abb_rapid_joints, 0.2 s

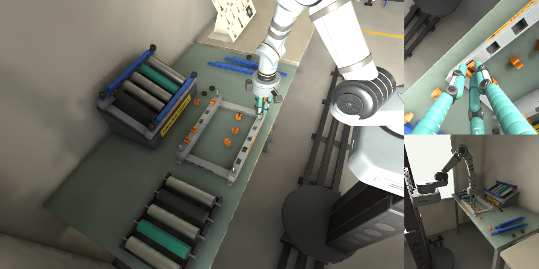R joints -24 47 37 130 -4 16 -28, 467 -46 78, 0 0 -100, -2 100 0, 19. Torso joints 865. Base. Camera 329 596 799, 35 -49 -80, -88 -47 -10
MoveAbsJ [-24.5,47.4,36.6,129.9,-3.7,15.9,-28.4], vmax, fine, tool0;
g_MoveTo 19.4;
Set_torso [865.0];
Set_base [0.0,0.0,0.0];

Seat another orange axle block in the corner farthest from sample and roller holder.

MoveAbsJ [-24.6,47.6,37.7,129.9,-3.3,14.7,-28.3], vmax, fine, tool0;
g_MoveTo 12.0;
Set_base [0.0,-0.1,0.0];
